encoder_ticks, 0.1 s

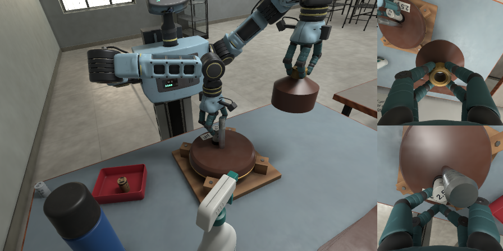R joints 116 11 -102 94 -65 82 -37, 411 30 1016, 0 0 -100, 43 -90 0, 23, tips 19 -17 129, 19 22 130, -19 3 129, -19 -6 129. L joints 144 31 -129 65 -48 104 133, 508 262 1209, -1 -1 -100, -33 94 0, 15, tips 19 15 130, 19 -16 130, -19 -16 130, -19 16 130. Torso joints 664. Base. Camera 958 -211 1459, -78 22 -58, 33 94 -9
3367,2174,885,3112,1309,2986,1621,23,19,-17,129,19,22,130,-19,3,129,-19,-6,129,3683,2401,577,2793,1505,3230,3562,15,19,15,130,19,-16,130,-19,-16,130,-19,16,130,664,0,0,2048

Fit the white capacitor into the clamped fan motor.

3357,2175,875,3122,1297,2970,1627,8,19,10,114,19,-22,101,-19,-33,97,-19,31,98,3684,2401,577,2792,1505,3230,3561,0,17,0,124,23,11,116,-15,10,117,-15,-11,114,664,0,0,2048
